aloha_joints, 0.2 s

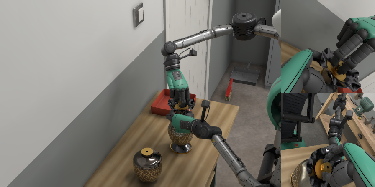R joints 93 26 -99 71 131 -81 -95, 475 -50 235, 0 2 -100, -67 74 2, 17, tips 13 31 123, 25 64 125, 5 64 125, -10 43 56, -22 42 51. L joints 6 22 -38 112 -8 -26 106, 475 -44 188, 33 -89 -31, -94 -35 -1, 39, tips 16 -19 124, 24 -71 125, 7 -74 125, -10 -43 56, -22 -42 51. Torso joints 305. Base. Camera 37 1178 1094, 38 -76 -53, -90 -42 -5
[0.104, 0.386, -0.664, 1.953, -0.132, -0.449, 1.843, 0.41, 0.016, -0.019, 0.124, 0.024, -0.071, 0.125, 0.007, -0.074, 0.125, -0.010, -0.043, 0.056, -0.022, -0.042, 0.051, 1.630, 0.461, -1.735, 1.232, 2.292, -1.420, -1.655, 0.18, 0.013, 0.031, 0.123, 0.025, 0.064, 0.125, 0.005, 0.064, 0.125, -0.010, 0.043, 0.056, -0.022, 0.042, 0.051, 0.305, 0.000, 0.000, 0.000]

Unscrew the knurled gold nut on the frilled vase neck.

[0.103, 0.387, -0.665, 1.953, -0.129, -0.452, 1.843, 0.25, 0.016, -0.049, 0.116, 0.022, -0.059, 0.122, 0.006, -0.060, 0.121, -0.011, -0.043, 0.056, -0.021, -0.041, 0.051, 1.628, 0.272, -1.742, 1.020, 2.237, -1.723, -2.063, 0.03, 0.016, 0.056, 0.114, 0.022, 0.052, 0.121, 0.006, 0.052, 0.119, -0.011, 0.042, 0.056, -0.021, 0.041, 0.052, 0.304, 0.000, 0.000, 0.000]
